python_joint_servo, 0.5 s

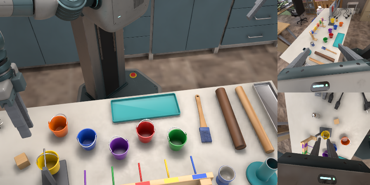R joints 55 117 -41 124 102 -79 138, 353 -603 233, 30 -10 -95, -79 53 -30, 26. L joints 87 33 -51 83 118 -87 140, 643 74 357, -6 -79 -61, -99 11 -4, 128. Torso joints 604. Camera 839 -663 881, -44 44 -79, 70 71 0
right.servo_j([0.964, 2.037, -0.723, 2.163, 1.776, -1.387, 2.413])
right.gripper.move(0.026)
left.servo_j([1.518, 0.579, -0.889, 1.446, 2.060, -1.513, 2.443])
left.gripper.move(0.128)
torso.move(0.604)

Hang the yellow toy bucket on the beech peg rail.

right.servo_j([0.885, 1.980, -0.769, 2.184, 1.641, -1.352, 2.436])
left.servo_j([1.517, 0.580, -0.888, 1.447, 2.060, -1.513, 2.444])
